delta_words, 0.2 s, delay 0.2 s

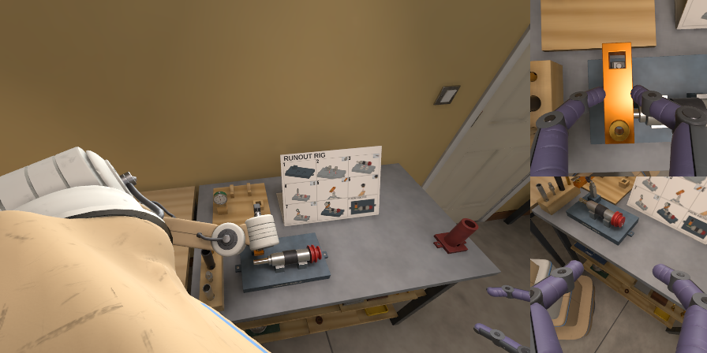R 403 447 128, -54 60 59, 74 1 67, 71, tips 0 -45 146, 0 44 146. L -27 634 388, -8 88 47, 99 1 15, 23, tips 0 20 145, 0 -20 146. Base. Head 47 43. Camera 1612, 0 68 73, 100 0 0

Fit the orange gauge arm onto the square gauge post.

R near 1 tipaway 0 close 1t500499500i500500500 L right 1 down 3 near 2 tipaway 0 close 14t500474487i500539478 B500500500
